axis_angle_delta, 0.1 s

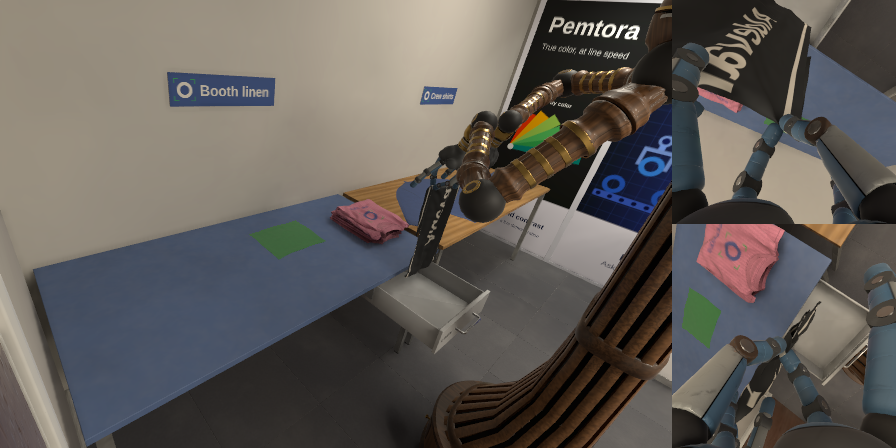R 593 -105 1273, 38 0 -93, -89 26 -36, 0, tips 0 -10 179, 121 0 175, -3 8 178, -115 0 177. L 595 112 1273, 38 0 -93, -89 27 -36, 0, tips 0 6 179, 116 0 177, 3 -12 179, -115 0 177. Base. Camera 3 1290 1703, 60 -65 -47, -68 -72 14

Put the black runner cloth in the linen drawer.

right position: 0.0 0.0 -2.1; gripper: 0.0; thumb: 0.0 3.2 -2.4; index: 0.0 0.0 0.0; middle: 0.4 -4.3 -3.7; ring: 0.0 0.0 0.0
left position: 0.0 -0.1 -2.1; thumb: 0.0 -3.4 -2.6; index: 0.0 0.0 0.0; middle: -0.3 4.6 -3.9; ring: -0.1 0.0 0.0
base: 0.0 0.0 0.0
